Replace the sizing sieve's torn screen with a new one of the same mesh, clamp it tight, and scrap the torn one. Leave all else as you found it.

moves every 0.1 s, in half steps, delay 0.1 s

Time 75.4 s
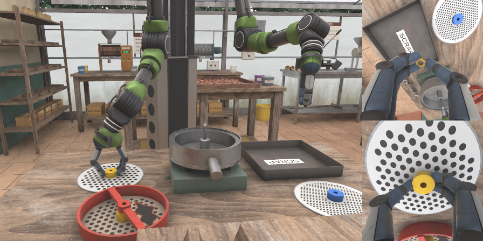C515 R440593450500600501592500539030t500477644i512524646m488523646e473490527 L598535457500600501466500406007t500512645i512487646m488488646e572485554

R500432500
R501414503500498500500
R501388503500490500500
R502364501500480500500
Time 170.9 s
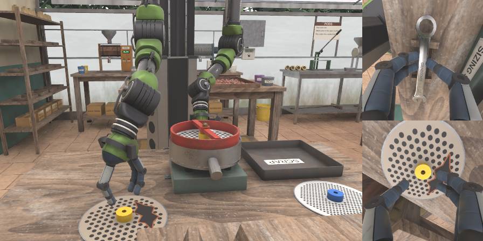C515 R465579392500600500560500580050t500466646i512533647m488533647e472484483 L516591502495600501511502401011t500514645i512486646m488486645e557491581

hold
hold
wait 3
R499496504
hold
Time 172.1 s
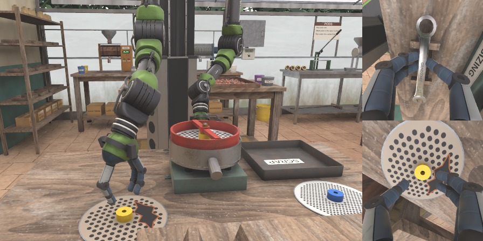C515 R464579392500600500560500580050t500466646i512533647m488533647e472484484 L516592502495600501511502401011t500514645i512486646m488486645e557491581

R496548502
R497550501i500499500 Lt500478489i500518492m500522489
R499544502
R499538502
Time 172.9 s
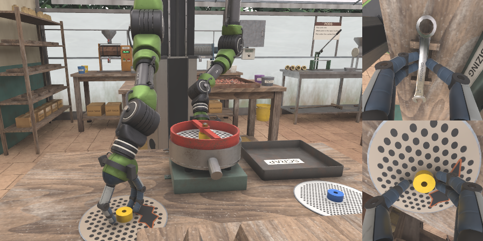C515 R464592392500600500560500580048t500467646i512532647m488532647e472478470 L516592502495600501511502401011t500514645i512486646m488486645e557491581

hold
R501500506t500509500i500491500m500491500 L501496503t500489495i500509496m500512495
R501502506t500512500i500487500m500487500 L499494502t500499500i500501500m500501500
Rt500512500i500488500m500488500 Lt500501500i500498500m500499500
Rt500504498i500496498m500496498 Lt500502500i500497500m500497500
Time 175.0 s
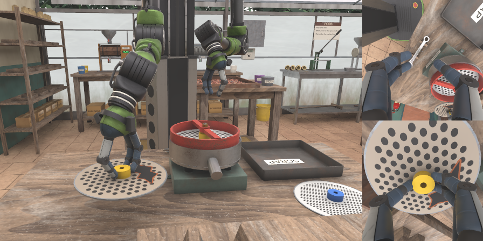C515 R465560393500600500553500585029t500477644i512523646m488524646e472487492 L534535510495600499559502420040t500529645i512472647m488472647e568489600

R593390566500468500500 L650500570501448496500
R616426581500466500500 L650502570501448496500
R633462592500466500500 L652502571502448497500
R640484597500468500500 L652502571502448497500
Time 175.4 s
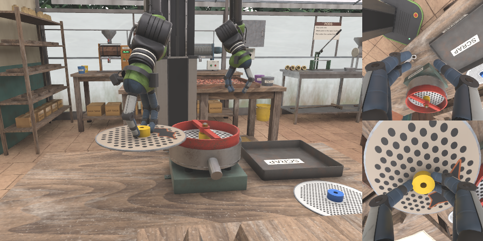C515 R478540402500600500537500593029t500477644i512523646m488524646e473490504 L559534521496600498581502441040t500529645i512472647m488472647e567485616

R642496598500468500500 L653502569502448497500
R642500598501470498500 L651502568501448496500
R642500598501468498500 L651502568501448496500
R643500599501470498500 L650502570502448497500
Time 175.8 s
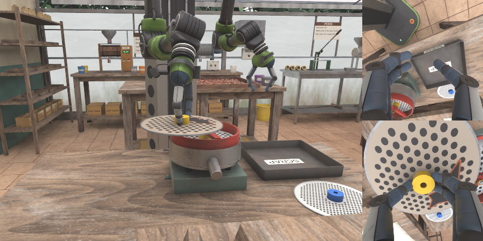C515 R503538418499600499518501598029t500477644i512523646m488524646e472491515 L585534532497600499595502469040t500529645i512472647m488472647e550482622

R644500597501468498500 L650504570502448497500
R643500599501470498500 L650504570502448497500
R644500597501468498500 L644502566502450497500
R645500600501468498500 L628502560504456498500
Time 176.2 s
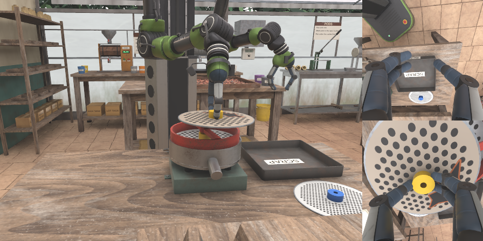C515 R527538435499600500500500600029t500477644i512523646m488524646e471491517 L611535543498600498600502498040t500529645i512472647m488472647e537485609

R645500600501468498500 L598502548504466498500
R645498600499470497500 L569500533502476497500
R643498599499470497500 L537500520
R643498599499470497500 L517500511501494498500
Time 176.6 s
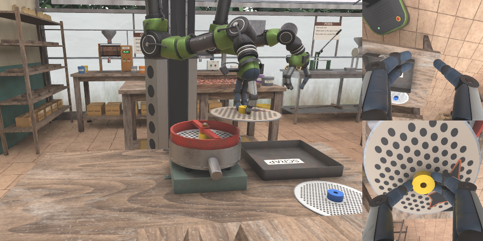C515 R551539451499600500481500598029t500477644i512523646m488524646e476491515 L629535551499600499598501520040t500529645i512472647m488472647e541488596

R643504599501468498500
R642514598501468498500 L499498502
R634542591501466498500
R619574581501466498500
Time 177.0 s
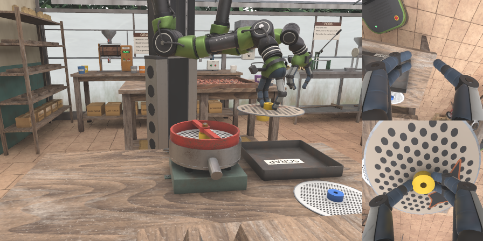C515 R576540468499600500463500593029t500477644i512523646m488524646e488489512 L632535553499600500597501523040t500529645i512472647m488472647e542489595

R589614561501468498500
R557640540499472497500
R527658520499476497500
R511658509499480497500
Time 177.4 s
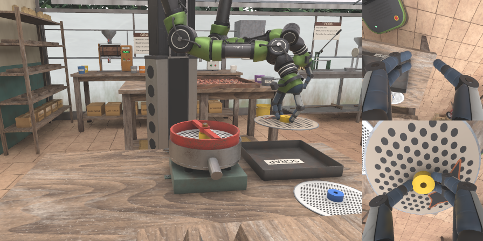C515 R593556479498600500446499584029t500477644i512523646m488524646e501486511 L632535553499600500597501523040t500529645i512472647m488472647e542489595

R501636503499484497500
R499604502502488497500
R499562502
R499526502501496498500
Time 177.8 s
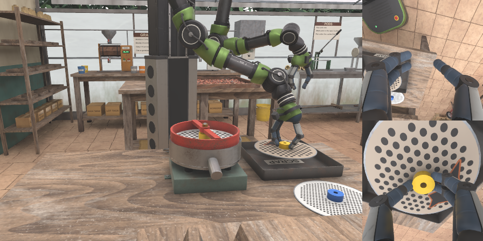C515 R594581480499600499438500578029t500477644i512523646m488524646e511482509 L632535552499600500597501523040t500529645i512472647m488472647e542489595

hold
R497498501
hold
hold
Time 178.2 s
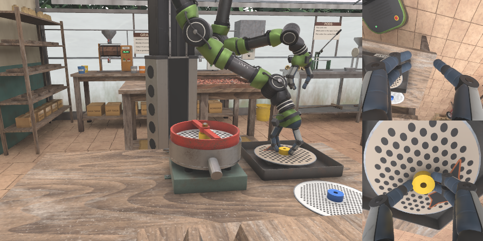C515 R594584480499600500437500577029t500477644i512523646m488524646e513480509 L632535553499600500597501523040t500529645i512472647m488472647e542488595

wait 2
R498498499
R497498498 L497498498
hold
Rt500519493
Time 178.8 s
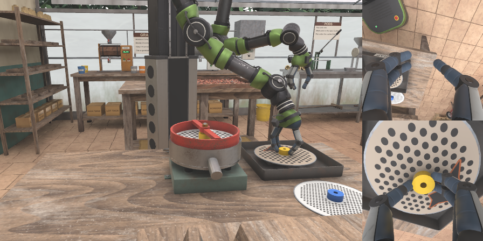C515 R594585479499600500437500577029t500477644i512523646m488524646e514480509 L632535552499600500597501523040t500529645i512472647m488472647e542489595

hold
hold
R497502501e500504500 L496504502
R497514501e497518501 L496516502e500518500
R497530501e497534501 L496532502e500534500
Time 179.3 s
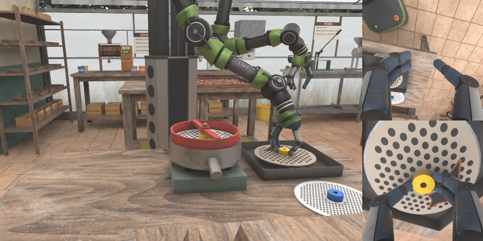C515 R594585479499600500437500577030t500477644i512523646m488524646e514480508 L632536552499600500597501523040t500529645i512472647m488472647e543489595

R497540501e497544501 L497540501e503544499
R497536501e498540499 L498536499e503540499
Re500524500 L498520499e503524499
hold
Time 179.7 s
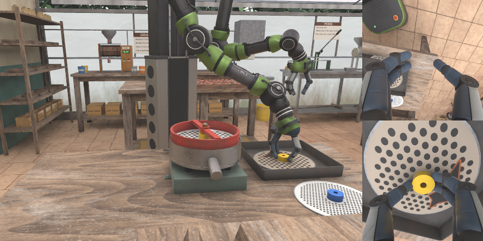C515 R594592479499600500437500577030t500477644i512523646m488524646e513486508 L632542552499600500597501523040t500529645i512472647m488472647e542495595

hold
R497500501
hold
hold
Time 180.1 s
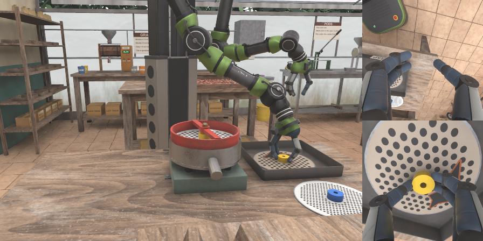C515 R594592479499600500437499577029t500477644i512523646m488524646e513487508 L632542552499600500597501523040t500529645i512472647m488472647e543496595

R497498501t500515495i500487496m500486495 L497500501
R497496501t500505499i500496499m500495499
Rt500499500i500501500m500501500
R497490501t500498500i500502500m500502500
R497466501t500497500i500503500m500503500
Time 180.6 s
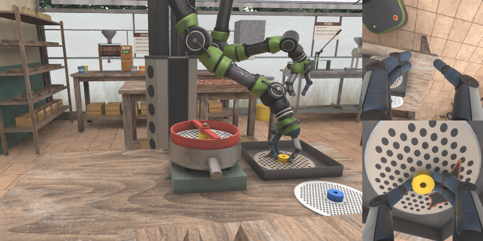C515 R594592479499600500437500577032t500475645i512524646m488525646e513488509 L632543552499600500597501523040t500529645i512472647m488472647e542496595

R497434501t500497500i500504500m500504500
R497398501t500488500i500512500m500511500
R496374502t500484500i500516500m500516500
R496360502m500513500
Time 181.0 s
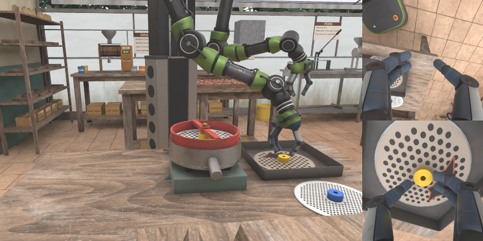C515 R594583479500600500437500577043t500470645i512529646m488530647e506491510 L632543552499600500597501523040t500529645i512472647m488472647e542496595

R496360502i500508500
R497378501
R497404501
R499440502t500499501
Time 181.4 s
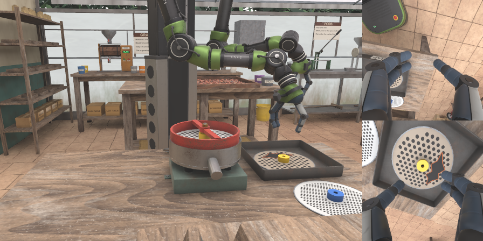C515 R594560480500600500437500577068t500457645i512542647m488542647e499494512 L631543552499600500597501523040t500529645i512472647m488472647e542496595

hold
L497498501
hold
R498498499
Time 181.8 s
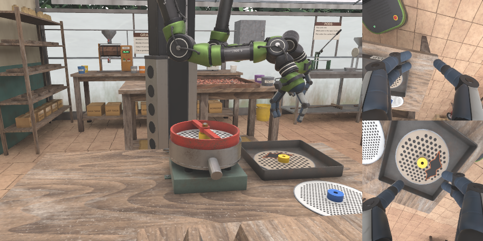C515 R594552480499600500437500577070t500456646i512542647m488543647e499494512 L632543552499600500597501523040t500529645i512472647m488472647e543496595

hold
hold
hold
hold
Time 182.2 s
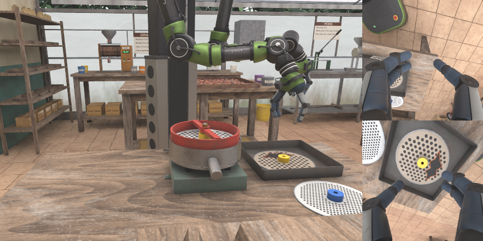C515 R594552479499600500437500577070t500456646i512542647m488543647e499494512 L632543552499600500597501523040t500529645i512472647m488472647e542496595

hold
hold
hold
hold
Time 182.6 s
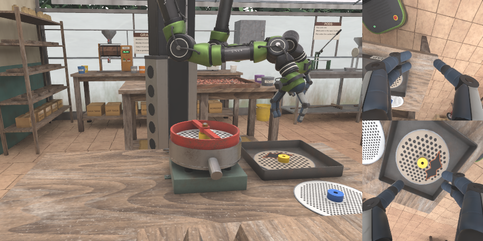C515 R594552479499600500437500577070t500456646i512542647m488543647e499494512 L632543552499600500597501523040t500529645i512472647m488472647e542496595

done
